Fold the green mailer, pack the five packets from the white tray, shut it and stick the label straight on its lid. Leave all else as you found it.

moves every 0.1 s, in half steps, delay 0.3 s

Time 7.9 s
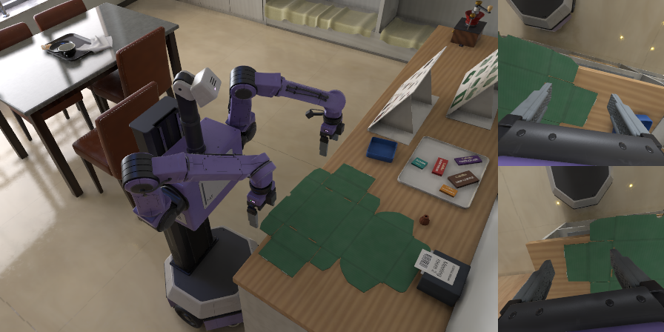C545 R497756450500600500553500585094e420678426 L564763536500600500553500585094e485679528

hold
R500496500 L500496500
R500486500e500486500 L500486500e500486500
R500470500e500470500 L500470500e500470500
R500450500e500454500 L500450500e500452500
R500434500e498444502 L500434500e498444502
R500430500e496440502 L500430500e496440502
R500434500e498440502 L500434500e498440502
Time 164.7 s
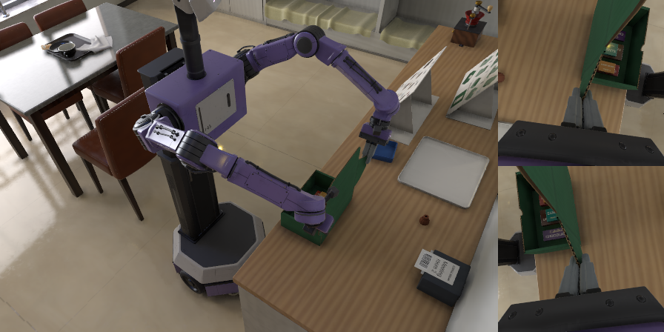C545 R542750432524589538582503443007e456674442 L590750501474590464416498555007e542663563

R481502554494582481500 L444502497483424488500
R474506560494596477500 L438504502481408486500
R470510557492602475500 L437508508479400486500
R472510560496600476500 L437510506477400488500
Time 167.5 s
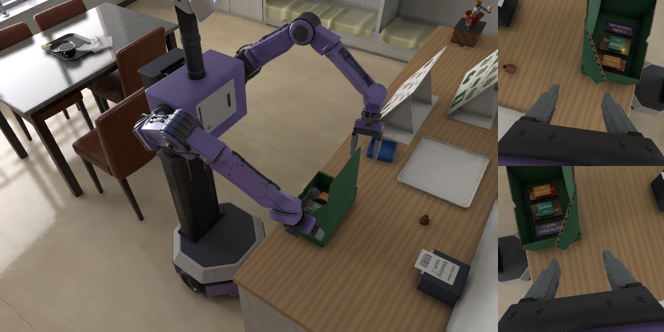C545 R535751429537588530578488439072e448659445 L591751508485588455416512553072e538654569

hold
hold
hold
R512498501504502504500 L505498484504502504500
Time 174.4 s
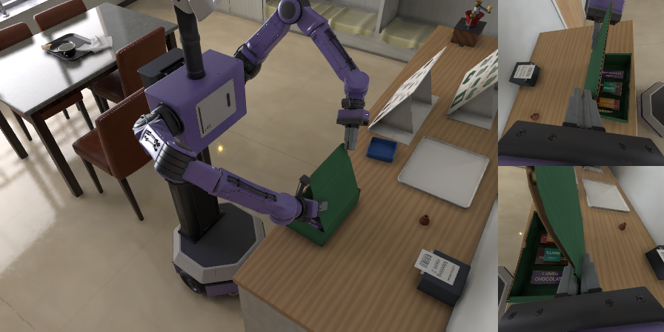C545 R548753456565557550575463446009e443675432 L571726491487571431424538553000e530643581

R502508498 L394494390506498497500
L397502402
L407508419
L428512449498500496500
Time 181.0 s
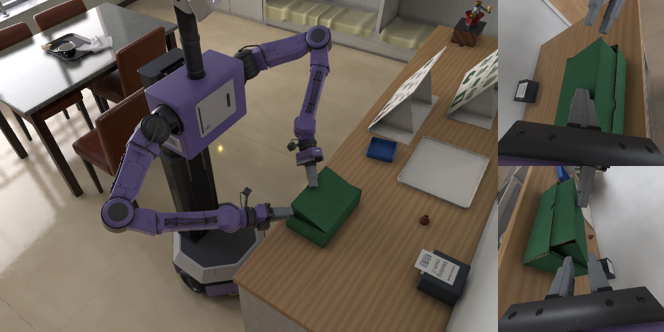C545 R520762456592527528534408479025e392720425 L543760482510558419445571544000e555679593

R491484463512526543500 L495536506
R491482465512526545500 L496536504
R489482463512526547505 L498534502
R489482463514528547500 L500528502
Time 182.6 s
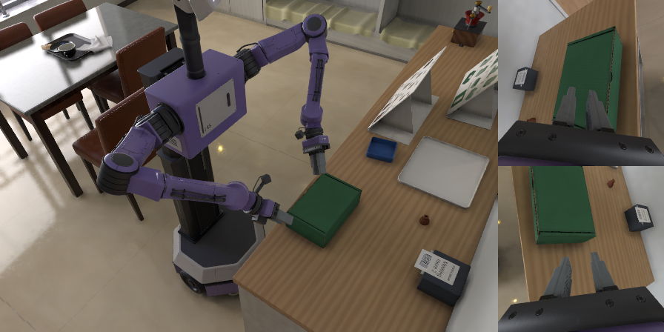C545 R517755442570571509564443449034e406676424 L551757498509562422442567547021e551672607

L566470593511496507500
L546480565
L525490536506498503500
hold
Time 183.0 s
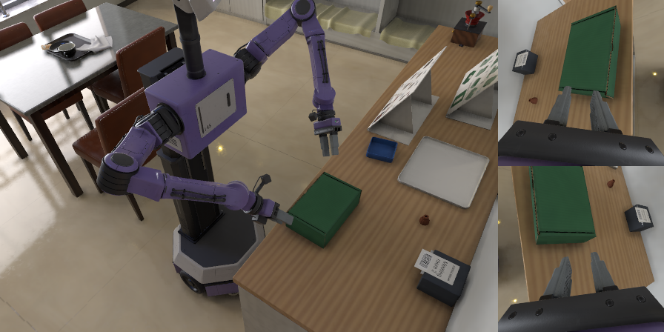C545 R517755442570571509564443449034e406676424 L563752515508568427438560550034e540659616

hold
hold
hold
hold
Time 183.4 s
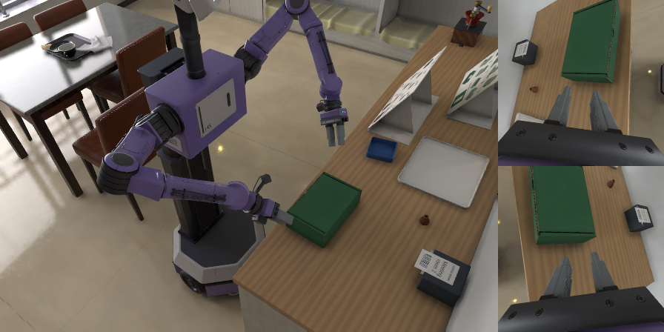C545 R517755442570571508564443449034e406676424 L568749523507571430436557551034e536654617

hold
R500500502
hold
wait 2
B502500501
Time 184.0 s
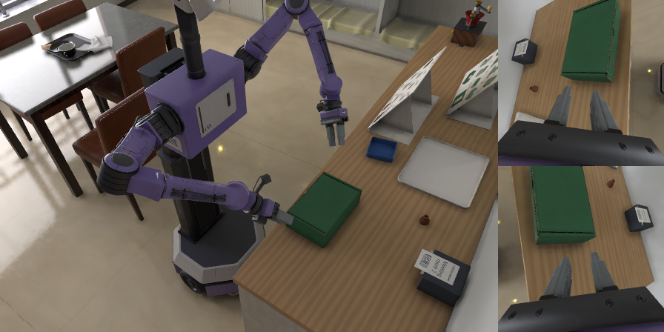C545 R517755442570571508564443449034e406676424 L569749523508571430436557551034e536654617

B510500507
L502500500 B526500518
B542501529
R510508497 L510506497 B553502536
R512508497 B555502537
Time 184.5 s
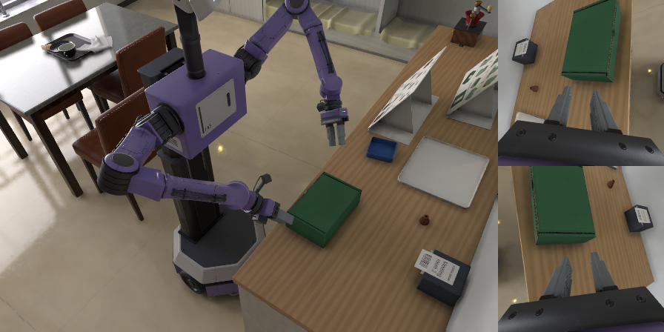C545 R518755443570571509564443449034e408676423 L569749524508571430436558551034e536654617

B551502533
B538501524
B521500514
R490494501
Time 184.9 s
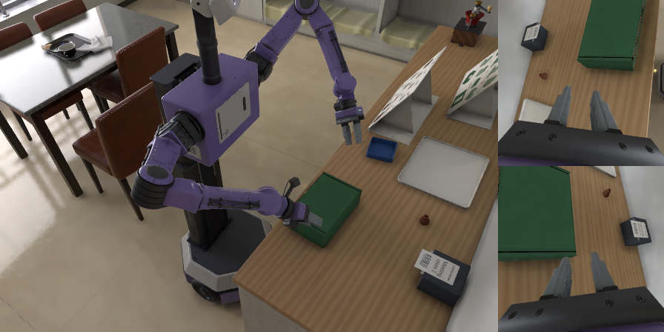C545 R544756439569571515569443455034e435676410 L588750525514571431431557545034e545654615

R490494501 L492494501
hold
hold
hold
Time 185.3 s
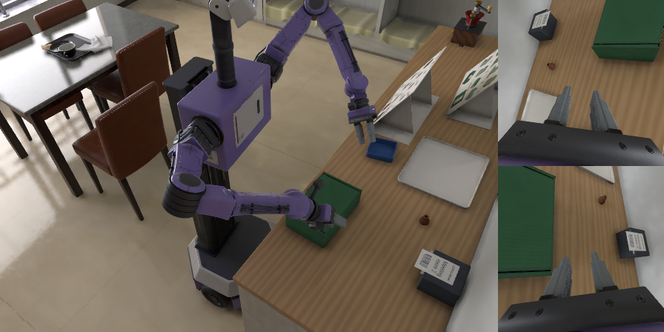C545 R558756439568571518571443458034e451676405 L597750526517571432429557542034e551654614

R529492487493504491500
R555478473486506483500
R584468460477510472500
R603468449473512465500
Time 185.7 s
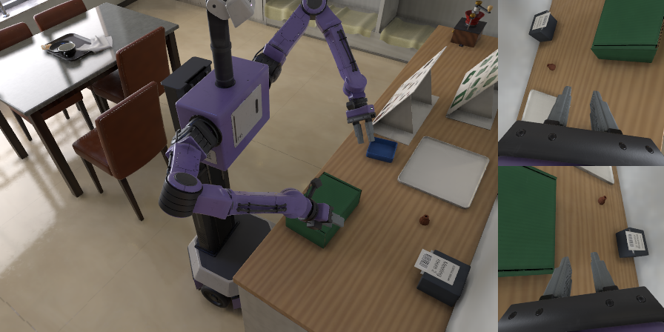C545 R557756439568571518571443458034e450676405 L597749526517571432429557542034e551654614

R614484444472514461500
R618502441470514459500
R616522441470514459500
R616536443468514459500
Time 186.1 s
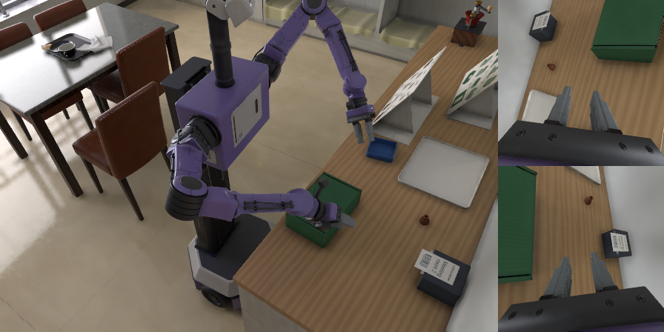C545 R566752434576565509563432462034e454680404 L596749526517571432429557542034e551654614

R618548445472514461500
R619560449473512465500
R614570459480510474500
R605578468486506483500
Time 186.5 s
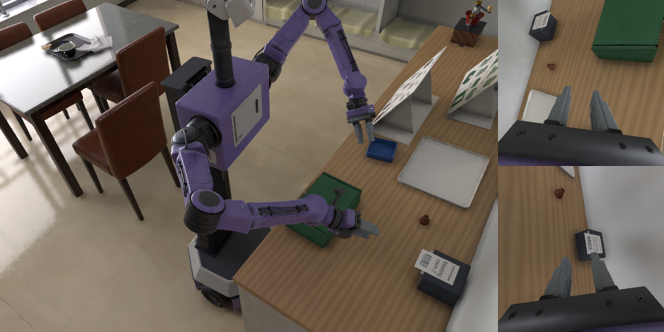C545 R584754426587549495545416470034e463694403 L596749526517571432429557542034e551654614

R590578478493504489500
R574570485
R549550491
hold
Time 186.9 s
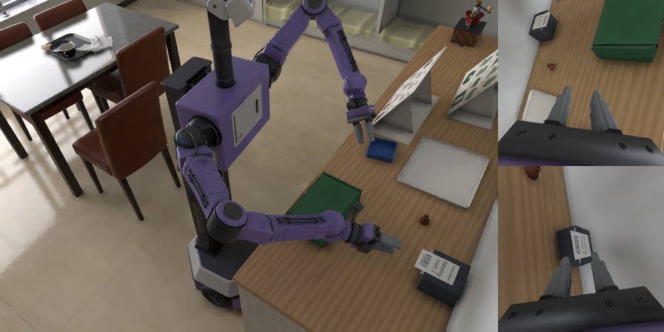C545 R602763419593534485530407479034e476711409 L597749526517571432429557542034e551654614

hold
hold
hold
hold
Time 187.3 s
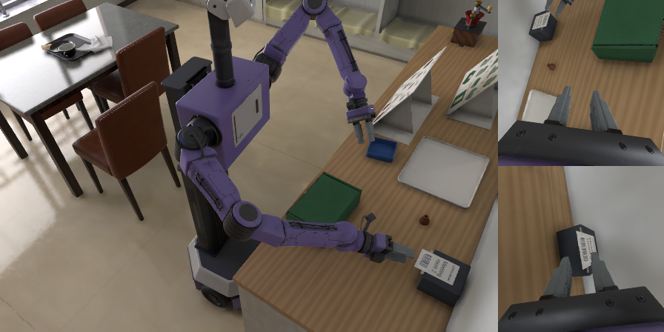C545 R612772417594531484528406480034e484720417 L597749526517571432429557542034e551654614

R520500502
R540498502500498500500
R554498501
R553500497
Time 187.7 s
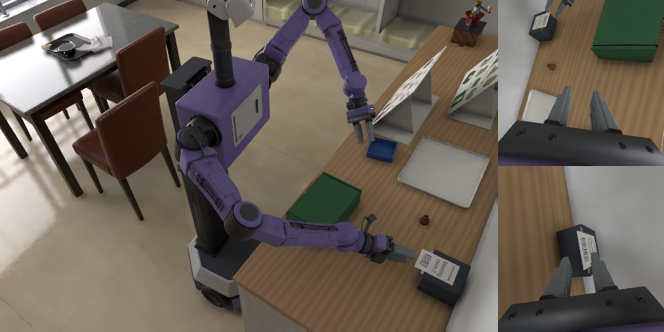C545 R612772417594531484528406480034e485720417 L596749526517571432429557542034e551654614

R536500497
hold
hold
hold
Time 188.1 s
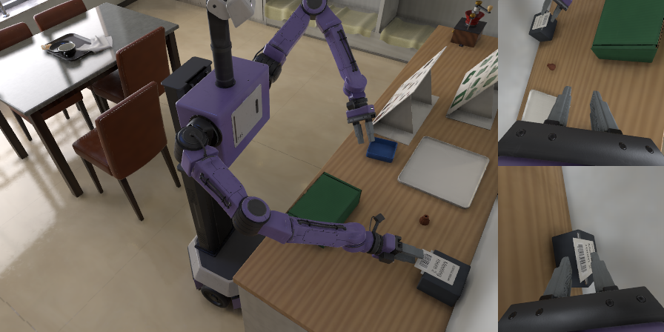C545 R619772417594531485528406480034e490721422 L597749526517571432429557542034e551654614

hold
R502500500498500500466
hold
hold
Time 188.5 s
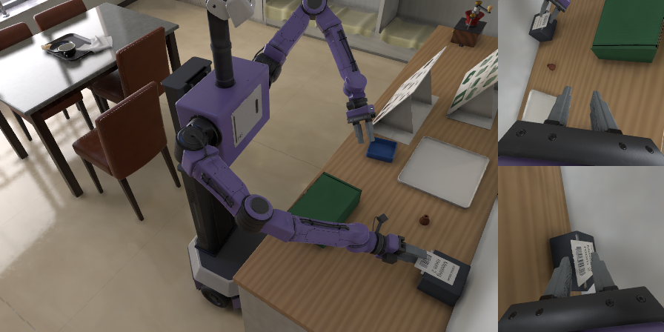C545 R621772416594531485528406480034e492722424 L596749526517571432429557542034e551654614

hold
R498502500
R498486500
R494466501
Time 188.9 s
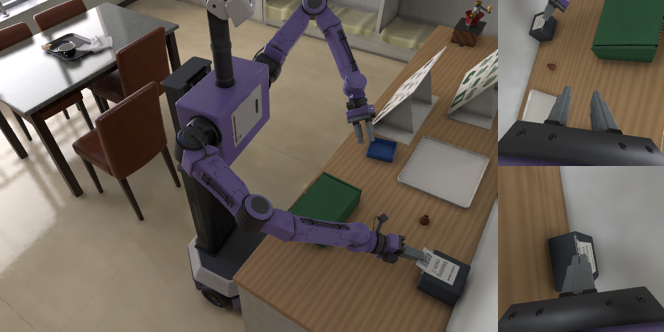C545 R621772416594531484527406481000e492722424 L596749526517571432429557542034e551654614

R488440503
R478422504
R459416504
R441422509e445432443
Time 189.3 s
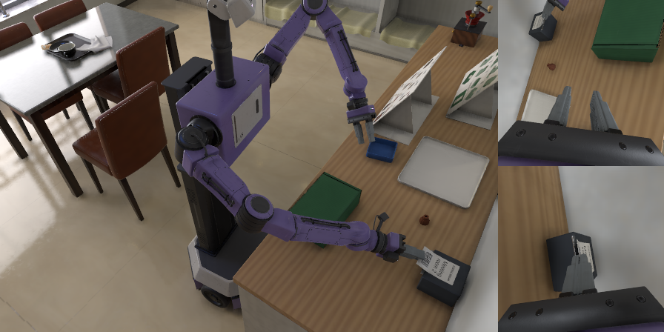C545 R621770416594531484528406481000e492720423 L597749526517571432429557542034e551654614

R433436510
R433446512
R451464509
R471478505
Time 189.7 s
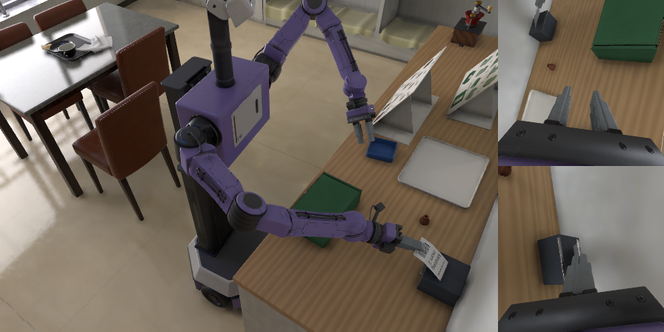C545 R615758417594531484528406481000e488710416 L597749526517571432429557542034e551654614

hold
hold
R500500500
hold
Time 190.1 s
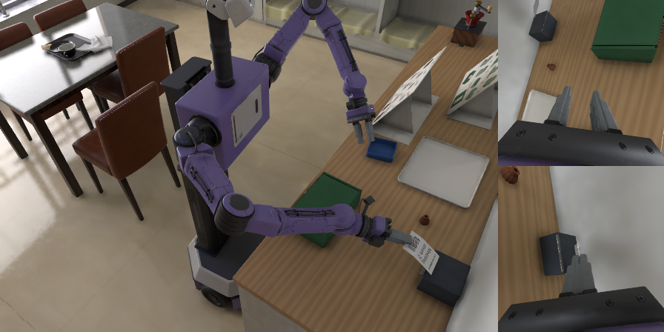C545 R607752418594531484528406481000e480704410 L596749526517571432429557542034e551654614

hold
hold
hold
R500498498
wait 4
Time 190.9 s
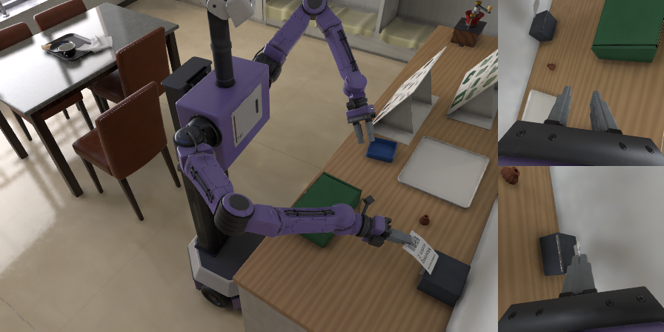C545 R608752418594531485528406481000e480704410 L597749526517571432429557542034e551654614

B496500496
B483500486
B466501472
R490494503 L492494501 B453502459
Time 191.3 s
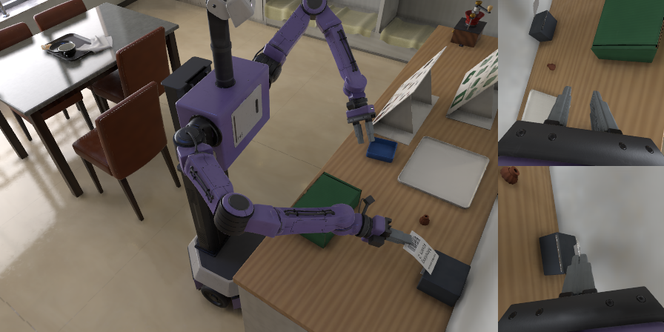C545 R607752418594531485528406481000e480704410 L596749526517571432429557542034e551654614

B449502453
R490494499 B454502459
R502502498 B467501470
B484501485
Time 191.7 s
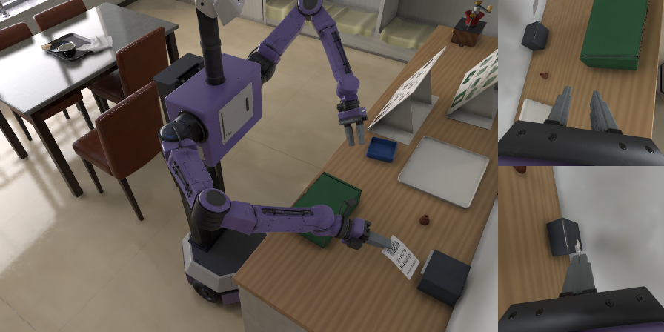C545 R587752415592531478527406479000e463704415 L584749523512571431432557547034e546654614

R512508499 L510508499
hold
hold
hold
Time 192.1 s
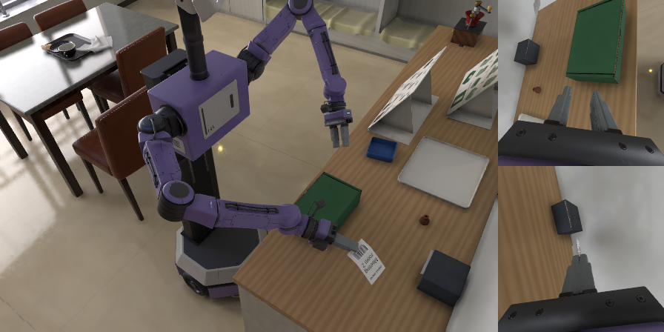C545 R567751412591531471525406477000e440704422 L572749520508571430436558551034e540654614

hold
hold
hold
hold
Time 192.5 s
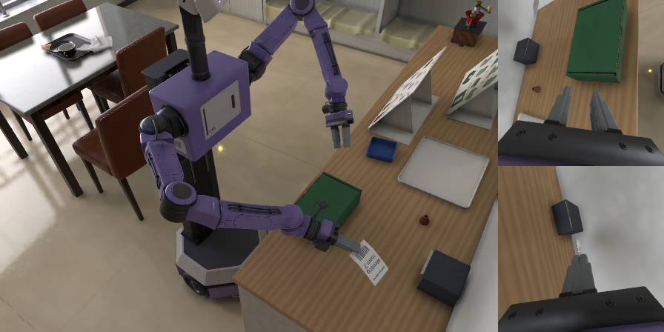C545 R568752412591531471525406477000e441704422 L573749520508571430436557551034e540654614

R500500500
hold
hold
hold
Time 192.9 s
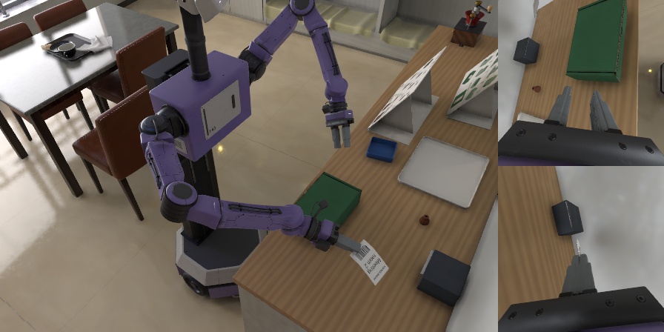C545 R569752412591531472525406477000e441704422 L573749520508571430436557551034e540654614

R492500525 L497504486507514495500 B500500500
R481500552500498500500 L494506473515526491500
R468500587500496500500 L491508463521538486500
R457502611 L490510459524544484500
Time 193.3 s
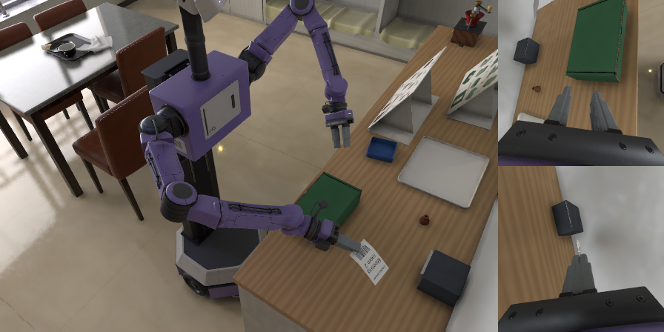C545 R569752412591531472525406477000e441704422 L573749520508571430436557551034e540654614

R452502628500494500500 L490510457524546484500
R449502640500494500500 L492510457524546484500
R446500648500494500500 L492510457524546484500
R446500652500494500500e508504503 L492510457524546484500
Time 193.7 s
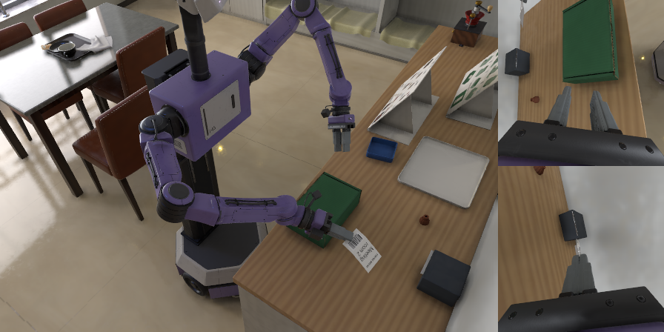C545 R564752424591531473525406477000e439703421 L572750515500577437451555567034e541650604

R446500652500494500500 L492510457524546484500
R446502650500494500500 L494510457524546484497
R446502648500494500500 L494510459526546482500
R449506642500494500500 L496510459526546482500
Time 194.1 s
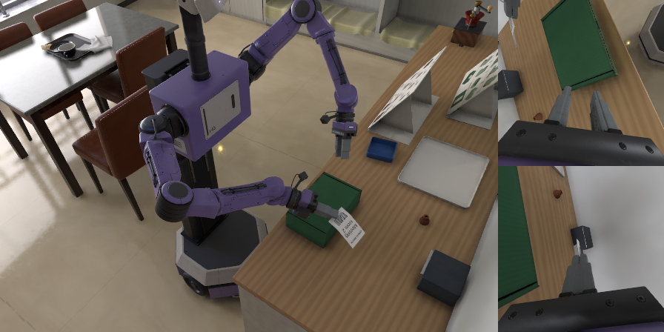C545 R556752446592531476526406478000e438702421 L571752509493585448473549583034e541647589

R457520614 L496508459524546482500
R468536583502496500500 L496508459524546484500
R481536548 L496508457524546484500
L496508457524546484500
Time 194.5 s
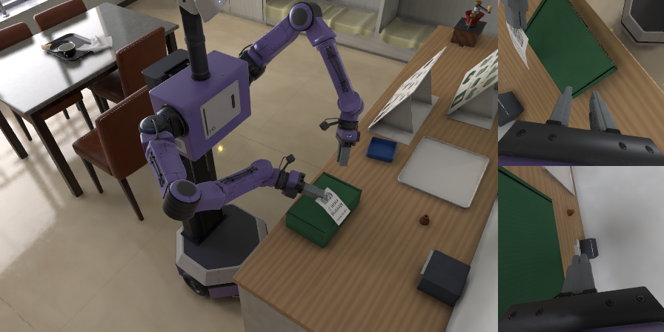C545 R548752468593531479527406479000e443703423 L570754503490592462499538592031e539647576

L496508457524546484500
L498508458524546482500
L498508460524546482500
L498508460524546482500
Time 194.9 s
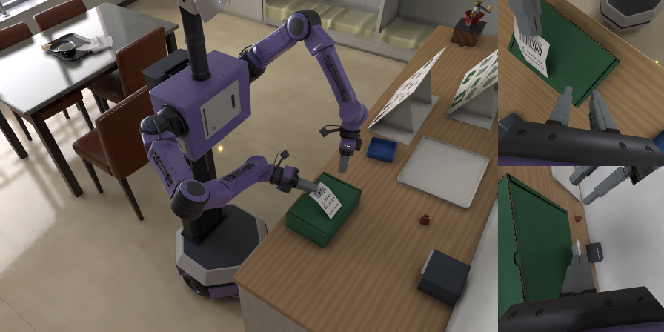C545 R545757476593531480527406478000e448706425 L570755496490596476524526594031e537649564

L498508460526546482500
L500508460524542484500
L501504470517532488500
L500502482
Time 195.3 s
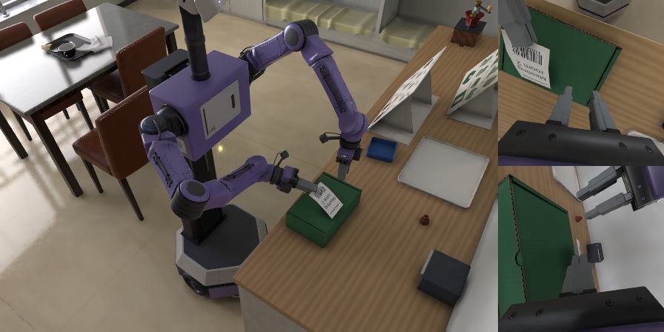C545 R545757476593531480527406478000e448706426 L569756490494599490548511587031e534652553

hold
hold
hold
hold
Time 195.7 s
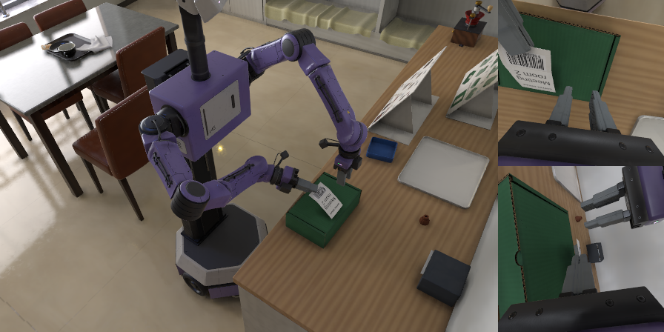C545 R545757476593531480527406478000e448706426 L569757486500600500562500579031e531656545

R496502504500502498500
R493506509 L496502498
R491514511e504518504 L485510485
R493522509500502500500 L469520469
R491532509 L456528454
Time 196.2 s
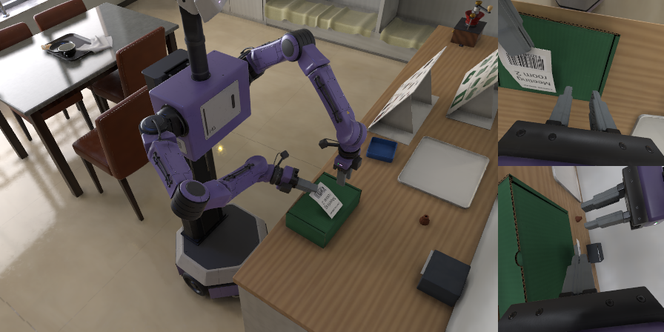C545 R545757476593531480527406478000e448706426 L569757486500600500562500578031e531657545

R487540509 L449532445
R485544511 L449534445
R485542511 L451536447
R489540511 L456536452e493536469
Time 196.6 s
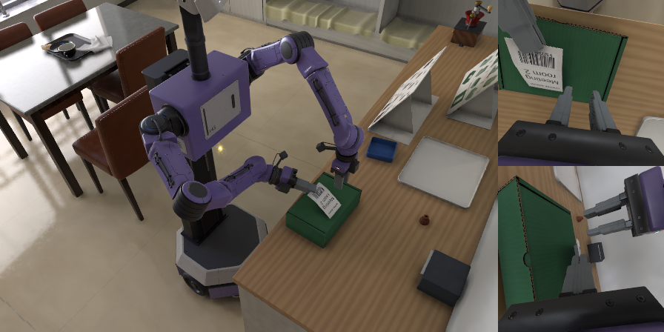C545 R544760478593531479526406478000e449709426 L566759482500600500562500578031e529658542

R491536507 L462540458e502538476
R493528505 L471542467e508538481
L480542476e511534487
L487540485e513532491
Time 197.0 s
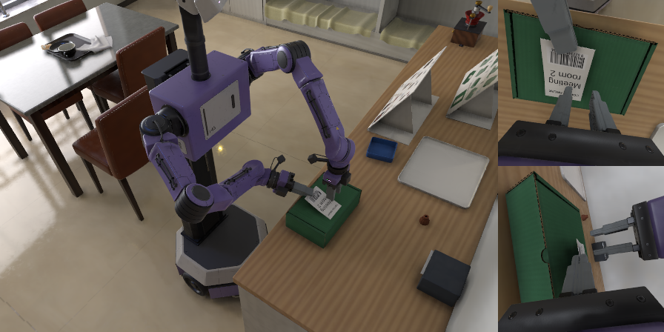C545 R542766479593531479526406478000e450712427 L559764474500600500562500578031e526663536

L493534491e515528493
L496528496e512522497
R500498500500500500514 L500520500
R500496500 L500514500
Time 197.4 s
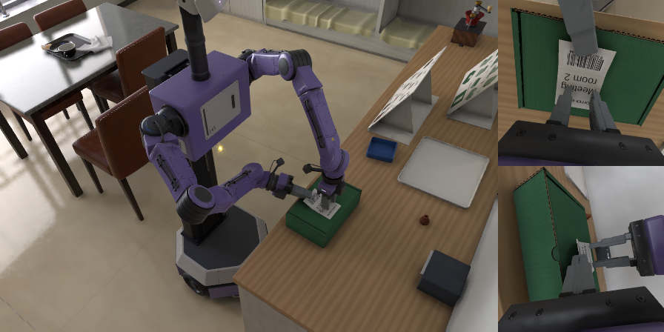C545 R541770480593531479526406478000e450714428 L555771470500600500562500578031e528668534

R498490500
R484486502
R468482501502500502504
R457478484507498509500
